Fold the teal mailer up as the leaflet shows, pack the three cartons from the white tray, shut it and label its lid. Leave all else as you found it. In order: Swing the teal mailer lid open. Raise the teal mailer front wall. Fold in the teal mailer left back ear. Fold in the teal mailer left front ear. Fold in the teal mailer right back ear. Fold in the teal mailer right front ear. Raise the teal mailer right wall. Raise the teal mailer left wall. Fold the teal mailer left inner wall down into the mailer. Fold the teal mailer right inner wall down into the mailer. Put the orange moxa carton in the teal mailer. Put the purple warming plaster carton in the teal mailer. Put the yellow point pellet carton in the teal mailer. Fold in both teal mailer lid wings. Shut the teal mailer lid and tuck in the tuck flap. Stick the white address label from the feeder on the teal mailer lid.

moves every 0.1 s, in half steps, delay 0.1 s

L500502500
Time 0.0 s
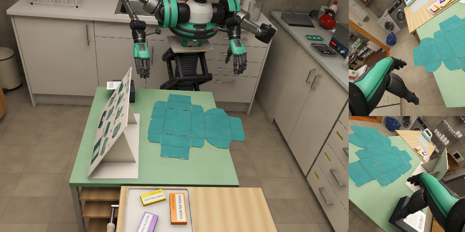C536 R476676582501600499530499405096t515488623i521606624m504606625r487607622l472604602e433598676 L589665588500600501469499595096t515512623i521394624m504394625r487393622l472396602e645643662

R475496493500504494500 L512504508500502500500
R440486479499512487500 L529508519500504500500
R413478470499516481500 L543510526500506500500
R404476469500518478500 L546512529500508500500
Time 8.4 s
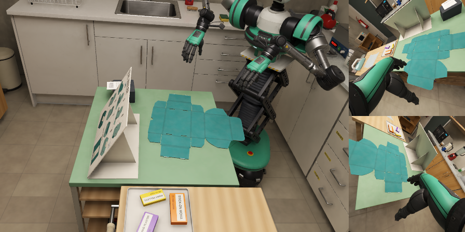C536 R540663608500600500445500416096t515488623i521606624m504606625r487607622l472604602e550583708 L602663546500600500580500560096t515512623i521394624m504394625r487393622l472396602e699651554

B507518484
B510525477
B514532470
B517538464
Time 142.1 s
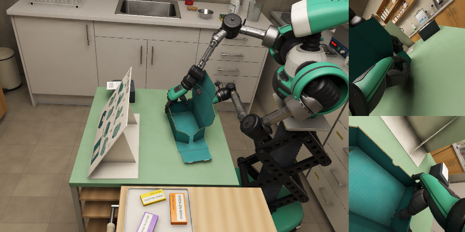C536 R519706547510598520404514478062t511493624i523598625m506542566r490539561l479537555e581619608 L545718557453586481582551528000t533422594i529390621m505460565r490463559l478463554e602683489

R507504497513500501500m499497496r501499495 Li499501501
R507506497515500500500m499497496r501499495
R506510500513498499500t498500500m500498499r500499498 Lm500498502
R507516501m500501502r499500501 Li499500500
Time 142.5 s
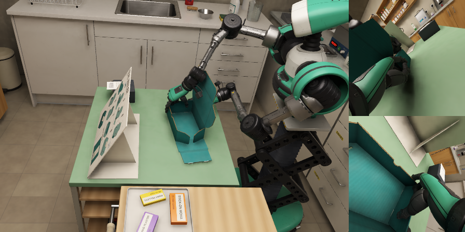C536 R520705547508596528403515479060t511493624i523598625m505538561r491537556l479537554e580618605 L545718557453586481582551528000t533422594i529391621m506460565r490463559l478463554e602683489

R507520501r499501503e496504491 Li499499500
R507522501e497504493 Lm499498502
R507522501m501501501
R507524501r499501503
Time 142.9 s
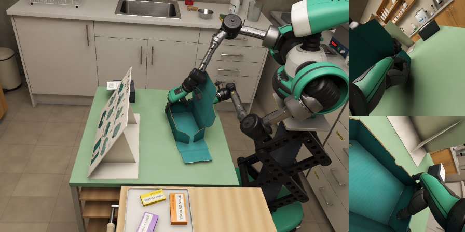C536 R520707547508595530403514479061t511492624i522598625m505539563r490537557l479537555e579618603 L545718557453586481582551528000t533422594i529391622m505459564r490463559l478463554e602683489

R507530501r499502505 Lm500499502
R507532501 Li498498499
R509534501 Lm500499501
Lm500500501
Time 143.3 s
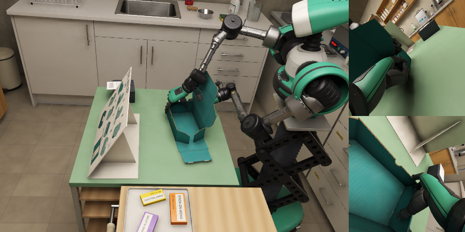C536 R519707547506595530403513480061t511492624i522597625m506540564r490537557l479537555e579619603 L545718557453586481582551527000t533422594i529391622m505459565r490463559l478463554e602683489

hold
hold
hold
R510526503 L495498498i498498499
R510518503 L497498499
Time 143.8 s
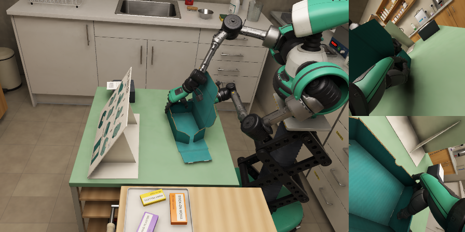C536 R519707547506595530403512480061t511492624i522597625m506540564r490537557l479537555e579619602 L545718557453586481582551527000t533422594i529391622m505460565r490463559l478463554e602683489

R507510501 Li498497499
R507504501 L500498500m500499500
R507504501502494495500r500500499
R506504504503492497500r500499497
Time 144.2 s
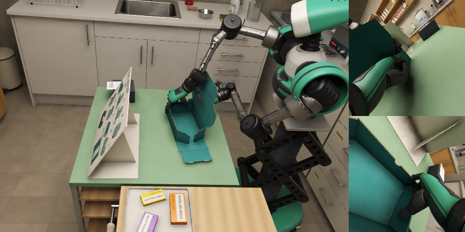C536 R519707547507595530403514480061t511493624i523598625m506540564r490538560l479537555e579618603 L545718557453586481582550527000t533422594i529390621m505460565r490463559l478463554e602683489

R504504505504490499500r501498495 Lm500501500
R504506505504490499500r501499495
R502506506502490499500t496501500r500499497 Li499499499
R502506506502490499500i500494501r499501501
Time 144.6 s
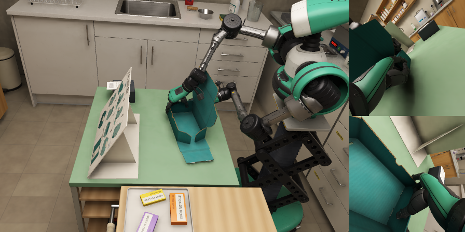C536 R520706547506595532404515475062t513492624i523597625m506540564r491537556l479537554e579618604 L546718557453586481582551527000t533422594i528390621m505460564r490463559l478463554e602683489

Lm500499501
hold
R504512505
R504516505 Li499499500
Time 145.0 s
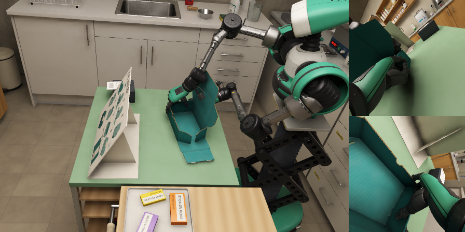C536 R520706547505594533405515471062t515491624i522597626m506540564r490537557l479537555e580618604 L546718557453586481582551527000t533422594i529390621m505460564r490463559l478463554e602683489

R504520505
R504522505
R504524505r500500502
R504528505r500501504e498506494
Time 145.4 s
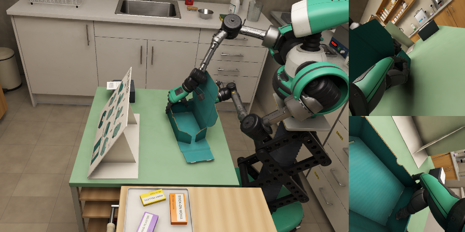C536 R520707547505594533405515472063t515490624i522596626m506540564r490537557l479537555e580618604 L546718557453586481582551527000t533422594i529390621m505460564r490463559l478463554e602683489

R504532505r499501505
R504534505 Li498498500
R506536504
R506536504501496493500r499502504
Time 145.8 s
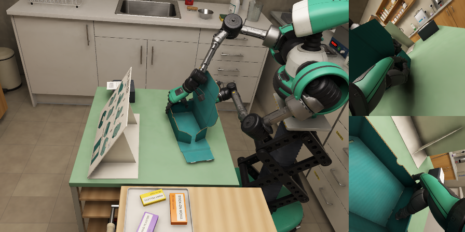C536 R519707547503594533405513472063t515490624i523595626m506540564r490536557l479537555e579618603 L546718557453586481582551527000t533422594i529390621m505460564r490463559l478463554e602683489

Rr499503504 L494500496i497500499
Li497501500
Li497499499
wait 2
Ri500502500r500501503 Li497498499
Ri500500501r500501505
Ri499499501
hold
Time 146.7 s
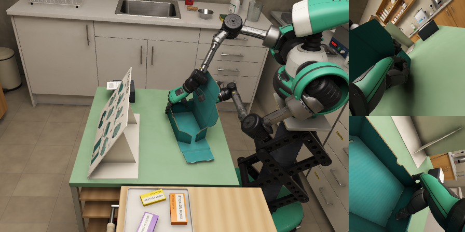C536 R519707547502594533405512472064t515490624i523597626m506540564r491537557l479537554e579618603 L546718557453586480582551526000t533422594i529390621m505460564r490463559l478463554e602683489

Ri500498501r498502505
Ri501499501r498502504
Lm500500499
Li498498499
Ri501507497r500502503
Ri501509496r501503504
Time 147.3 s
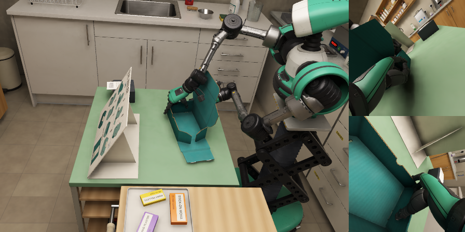C536 R519707547503594533405512472068t515489623i523604625m506540564r490536556l479537554e579618603 L546718557453586480582551526000t533422594i529390621m505459564r490463559l478463554e602683489

Ri501510495
Li497497499
Ri501504498r499502505
Ri501500500r498501505 L497498497
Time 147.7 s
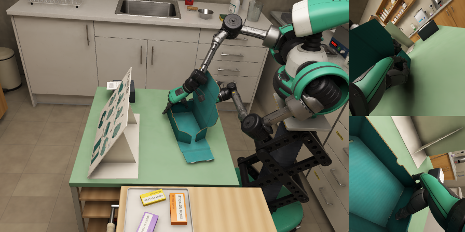C536 R519707547502594533405512472071t515490624i523611622m506540564r491538557l479537554e579618603 L546718557453586481582551526000t533422594i529390621m505460563r490463559l478463554e602683489

L500498500
L503498501
R506534504 L503498503
R506528504 L503498503i498499500
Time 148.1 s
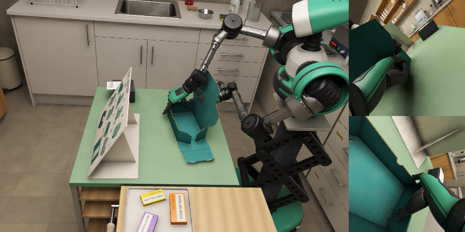C536 R519707547503594533405512472070t515490624i524611622m506540564r490537557l479537555e579618603 L547718557454586480582550527000t533422594i529389621m505460563r490463559l478463554e602683489

R506520504 L504498505i498500500
R506514504 L503500503i498501500
R504508505i499494502r500501501
R503500503i498490504r500501501
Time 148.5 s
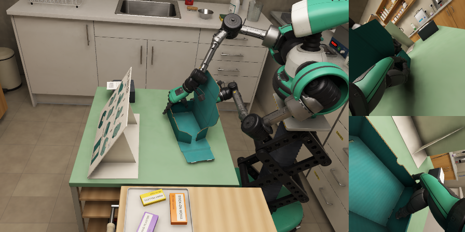C536 R520707547504594533405513472069t515492624i524612622m506540564r490537558l479537555e579618603 L548718558453586481582550527000t533422594i528389621m505460563r490463559l478463554e603684490

R503496503i498488504 Li498501500
R503494501499502498500 Li499501500
R500498500499508498500i499497501r499501501
Ri500504499 Li499502501
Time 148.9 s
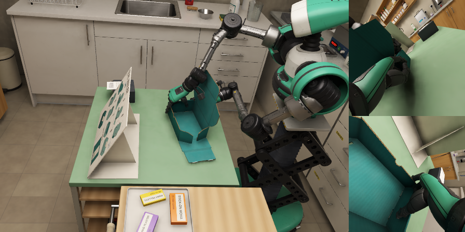C536 R520706547506594533405515473063t513493624i522601626m506540564r490538559l479537555e580617604 L548718558453586481582551527000t533422594i528390621m505460563r490463559l478463554e603684490

R500504500
R501502502500500500500
R501502502i501504498r500499499
Ri502506498r501499498
Ri503507497
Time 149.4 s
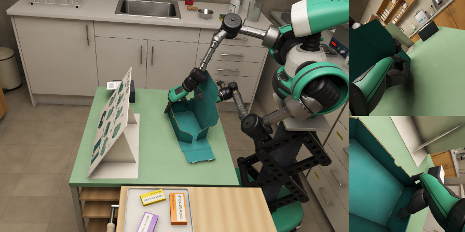C536 R520706547507594533404516475065t513493624i523606624m506540564r490538559l479537555e579617603 L548718558453586481582551527000t533422594i529391621m505460563r490463559l478463554e603684490

Ri503507497 Li499500501
R500498500i500503499r499500500 L501502502
R500496500i499499500
R500496500499502503500i498497501 L501502504
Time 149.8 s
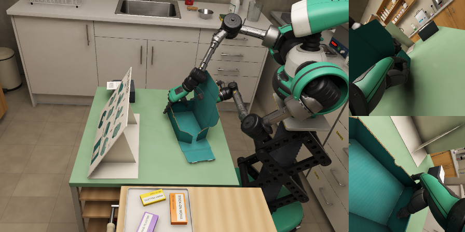C536 R520706547507594533404516475067t512493624i525611622m506540564r491538558l479537554e579617603 L548718558453586481582551528000t533422594i529390622m505460563r490463559l478463554e603684490

R499500498500504506500
R497502499499506507500i499497501 L501502504
R497504499499506507500 L501502504i498501500
R497504499499506507500 L501502504i498501500
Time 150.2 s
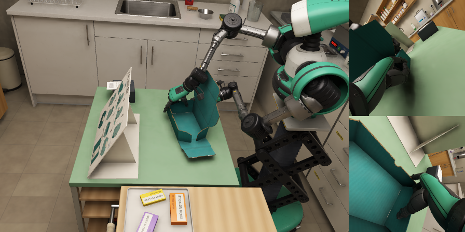C536 R520705547505595532403512478067t511492624i523608623m506540564r490538558l479537554e579617603 L548718559453586481582550528000t533422594i529390622m505460563r490463559l478463554e603683491

R499504498499506507500i500499501 L501502504
Ri500499501 Li500499499
R500504500499500503500i500501500
Ri500502499
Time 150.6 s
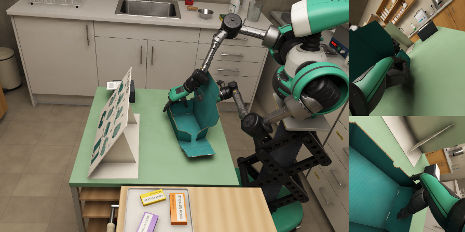C536 R519705547502595531402508482066t510492624i523606624m506540564r490538558l479537554e579618603 L548718560453586481582550528000t533422594i527391622m505460563r490463559l478463554e603683491

Ri501504498
Ri501504498
Ri501505498 Li500498499
Ri501505498 Li501498499
R503504501502494499500e502490499 L502500499
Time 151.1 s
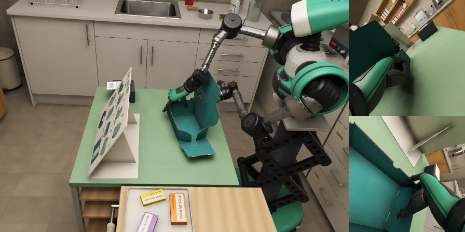C536 R519705547501595531402507482067t510492624i523608623m506540564r490538558l479537554e579618603 L548718560453586481582550528000t533422594i528391621m505460563r490463559l478463554e603683491

R503502503501490497500i500501499e501492504
R504502505501488497500i499497501 L501500497i500499500
R506504504502488495500i499494502 L500502496
R504500505502486495500i499495502
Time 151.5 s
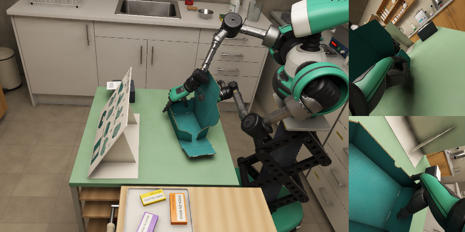C536 R519706547501595532403509477068t511492624i523609623m506540564r490538558l479537554e580617604 L549718560453586481582550528000t533422594i529390621m505460563r490463559l478463554e603684491

R504500505502486495500i500499500 L500502496i499500500
R504500505500486496500i501505498
R506502504500486496500i502506498
R504502505502486495500 Li498500500
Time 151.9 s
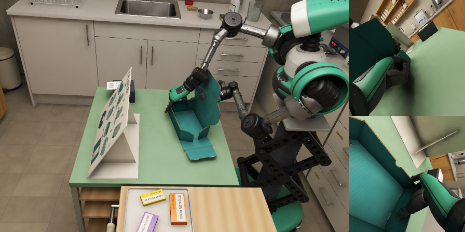C536 R520705548502594533406513469065t513492624i522605625m506540564r490538558l479537554e580616605 L549718559453586481582551527000t533422594i530390621m505460563r490463559l478463554e603684491

R504502505503486497500
R502502506501490497500i500498501
Ri499495502
Ri499493503
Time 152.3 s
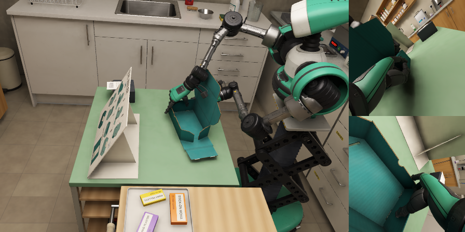C536 R521705548502594534409515462066t517494625i524610623m506540564r490538558l479537554e581616607 L549718560453586481582551527000t533422594i530390621m505460563r490463559l478463554e603684491

Ri499493502 Li497500500m500500501
Ri500495502
Ri501497501
Ri499499500 Li496500500
Ri499497500
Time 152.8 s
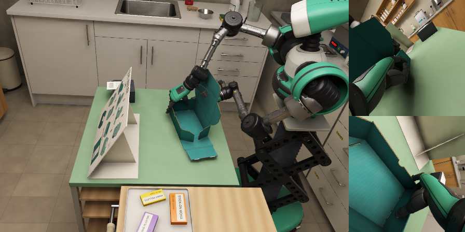C536 R521705548502594534409516462063t516493625i523604625m506540564r490538558l479537554e581616607 L549718560453586481582551527000t533422594i530390621m505460563r490463559l478463554e603684491

hold
Ri500499500
Ri500499500
Li496500501m500499501
Li495500501
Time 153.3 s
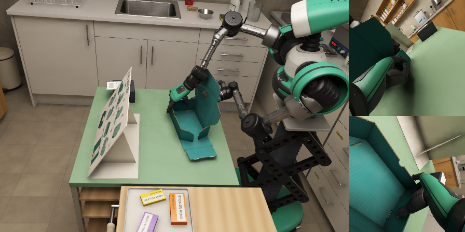C536 R521705548502594534409516462061t516494625i522601625m506540564r490538558l479537554e581616607 L549718560453586481582550527000t533422594i530390621m506460563r490463559l478463554e603684491

Ri499499500 Lm500499502
hold
Ri500499500
hold
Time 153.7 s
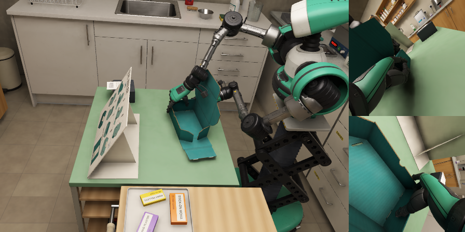C536 R521705548502594534409516462060t516495625i521600625m506540564r490538558l479537554e581616607 L549718560453586481582550527000t533422594i529389622m506460564r490463559l478463554e603684491

Ri500499500 Li495501500
Rt492498499
Ri499498500
L496502495
L493502494m499500501
Ri500499500 L493502492
Ri500498500 L490502491i495501500
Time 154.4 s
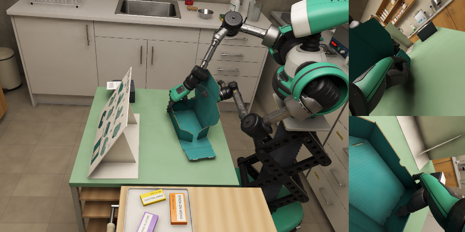C536 R521705548502594534409516462058t516496625i520598625m506540564r490538558l479537554e581616607 L548718560453586481582550527000t533422594i529389621m505460564r490463559l478463554e603684491

L490502491
L490502491m500499501
Rt493496498r500500501
Rr501501501
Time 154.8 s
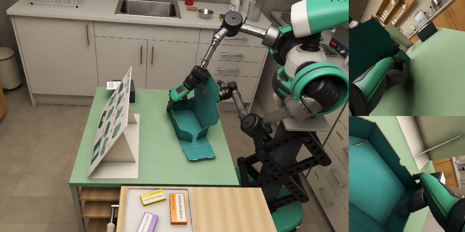C536 R521705548502594534409516462058t516496625i520599624m506540564r490538558l479537554e581616607 L547718559453586481582551526000t533422594i529390621m505460564r490463559l478463554e603684491

hold
Lm501499502
Ri500500501r499500499
Ri499496502r498499499 L495502493
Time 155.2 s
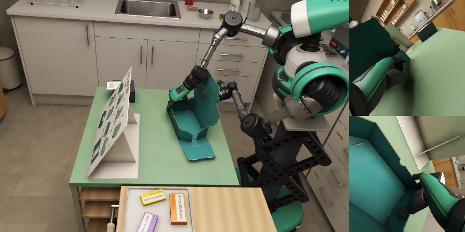C536 R521705548502594534409516462059t516496625i520599624m506540564r491538559l479537555e581616607 L547718559453586481582551526000t533422594i528390621m505460564r490463559l478463554e603684491

Ri499494502r497499498
Ri499494502r498499499
Ri500495502 Li496500500
R502504506r501500500 Li497500500
Ri502498501 Lm500498502
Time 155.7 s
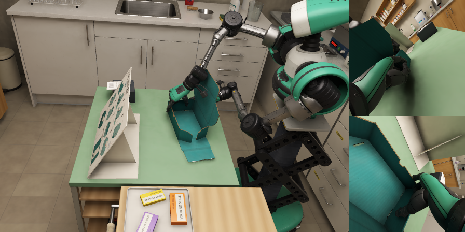C536 R521705548502594534409516462060t516495625i519600625m506540564r489537558l478537554e581616607 L547718559452586481582551526000t533422594i528390621m506460564r490463559l478463554e603684491

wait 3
R503504507502502499500
R502504510502508499500 L497502493m499499503
R500502511502510499500 L498502494
R500504511500510500500 L500504494
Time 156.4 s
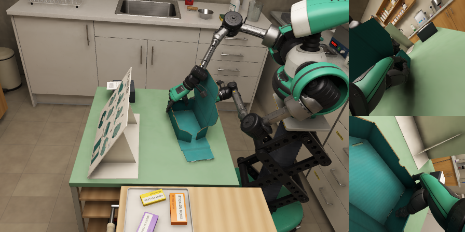C536 R520705549503594534408516465060t516495625i521601625m506540564r490537558l479537554e581616606 L547718559453586481582551527000t533422594i529390621m506460563r490463559l478463554e603684491

R501508508
R500512506
R502514506i497509497e498502494 Lm500499502
R502516506i496512496 Li494500500
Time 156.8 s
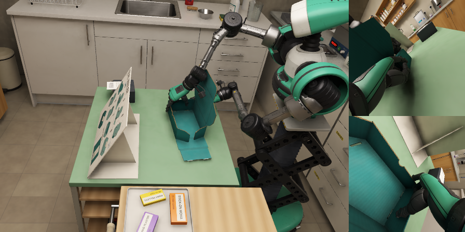C536 R520706550505594533406516469061t515494624i521600625m506540564r490537558l479537554e580617606 L548718559453586482582551526000t533422594i530391621m505460564r490463559l478463554e603684490

R502514506i495512495
Ri498507496r500501500
Ri501501499r500501501 Li493499500m500499501
Ri503501500
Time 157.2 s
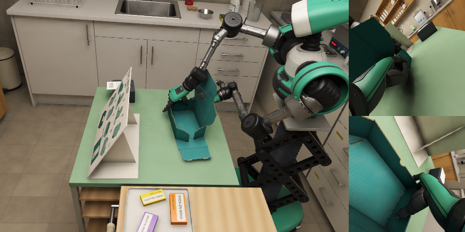C536 R520707549504594533406515469069t515493624i516614620m506540564r490537558l479537554e580617605 L548718559453586481582550526000t533422594i530391621m505460565r490463559l478463554e603683491

Li493499500
hold
hold
R500514506 Li493499499
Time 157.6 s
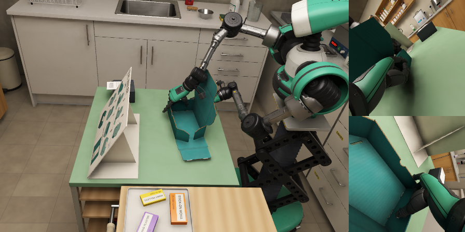C536 R520707549504594533406515469069t515493624i519615620m506540564r490538558l479537554e580617605 L548718559453586482582550526000t533422594i530391622m505459564r490463559l478463554e603683490

R500518506i501500500 L496500495
R502522506 L493500494i492498499
R503524507r499500501 L491500495
R503528507501498497500t494500499r499500502 L491500493
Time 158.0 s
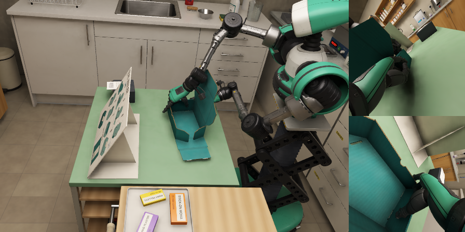C536 R520707549503594533406514470070t515492624i519615620m506540564r490538558l479537554e580617605 L547718559453586482582550526000t533422594i529391621m505459564r490463559l478463554e603683491

R503530507 L488500492m500500501
hold
R504528509 Li493497499
Li493496499m500499501
hold
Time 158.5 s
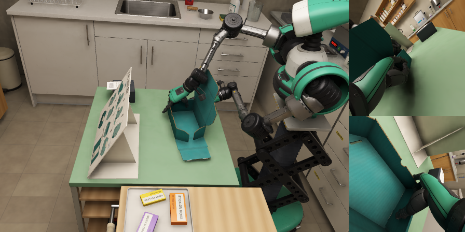C536 R520707549502594534406513470071t515491623i519615620m506540564r490537558l479537554e580617605 L547718559453586482582551526000t533422594i528392622m506460564r490463559l478463554e603683491

Li494495498
R504528509
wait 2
R504530511 Li494494497
R503532512
R503534514 Li494493497
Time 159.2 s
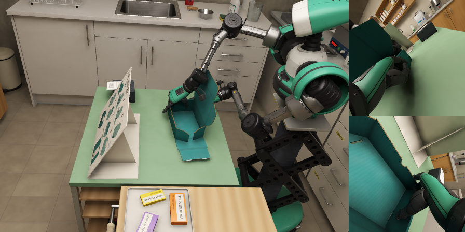C536 R520708549502594534406513469071t514491623i519615620m506540564r490537558l479537554e580618605 L547718559453586482582551526000t533422594i528392622m506460564r490463559l478463554e603683490

R504534516r500501501 L491500493i494492497
Rr501502501
Rr501503502
Li495492496
Rr500503503
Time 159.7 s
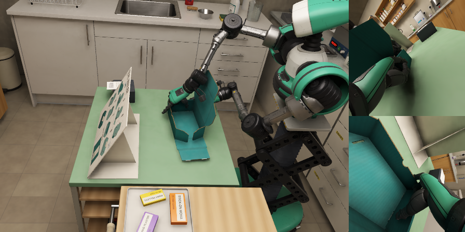C536 R520708549502594534406513469072t514490623i518615620m506540564r491538558l479537554e580618604 L547718559453586482582550526000t533422594i528392622m506460564r490463559l478463554e603683490

Rr499502504 Li495491496
hold
Lm499499501
R504522516 L494500496i495491496
R505514513 L496500500
R504504509 L498500501
R504498505r500498500 L500500500m500500501
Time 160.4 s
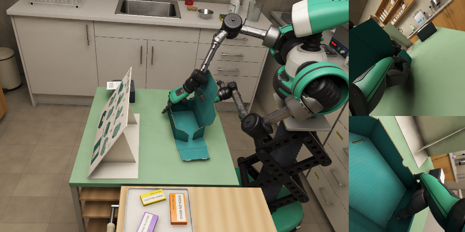C536 R520708549502594535406514469071t513492624i518617619m506540564r490539559l479537555e580618604 L547718560453586482582550526000t533422594i529390621m505459564r490463559l478463554e603683491

R504496500r500497499 L504500500
R504498494r500496498 L504500500m501500500
R504500490t497499499r500497497 L505500502
R503500490r500499497 L505502502i498495498
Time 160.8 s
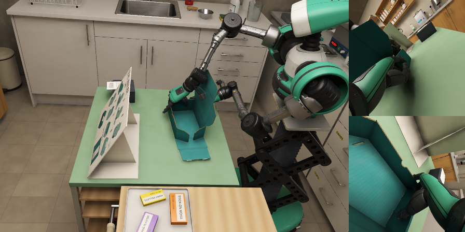C536 R521707549504594534406515469070t512492623i519615620m506540564r490536559l479537554e580617605 L548718561453586481582550527000t533422594i526386619m505459565r490463559l478463554e603683492

R501500493m499501501r500502498 L505502502i498499500
Li501502501
Li501503502
Rr500501502 Li501503501m500501499
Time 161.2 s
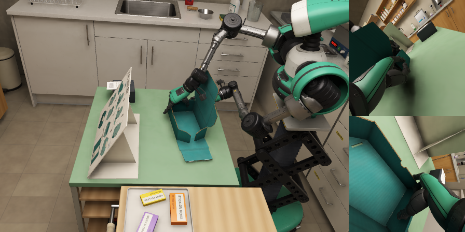C536 R521707547504594534406515469070t511492623i519614620m505540564r490536557l479537554e580617604 L548718561453586481582550528000t533422594i524382618m506459565r490463559l478463554e604683492

Ri501501500m501500500 Li503505502
Li503505502
Rm502499499
Rm500499500
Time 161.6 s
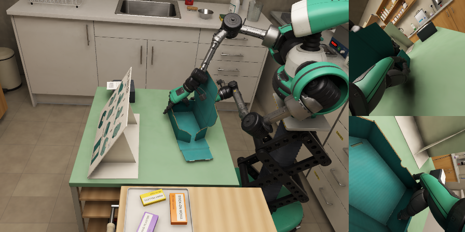C536 R521707547504594534406516469071t510492623i520615620m506541564r491537558l479537555e580617604 L548718561453586481582550528000t533422594i528389621m506460564r490463559l478463554e604683492

Rm499500500
R501502497
hold
hold
hold
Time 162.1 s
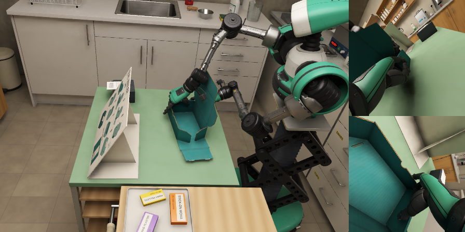C536 R521707547504594534406516469071t509492623i520615620m505540564r491537558l479537555e580617604 L548718561453586481582550528000t533422594i528390622m506460564r490463559l478463554e604683492

R497482499e501484497 L522500511
R497462497 L543498522
R494450496 L558498526e515502522
R494452496 L559500524e515502522
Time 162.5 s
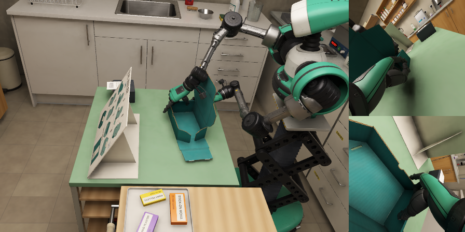C536 R521704547504594534406516469071t509492623i520615620m505540564r491537558l479537555e580615604 L551718562453586482582550528000t533422594i528390621m506460564r490463559l478463554e605684494

R494454496 L560500521
R493456494 L555502519
R497472497 L535502512
hold
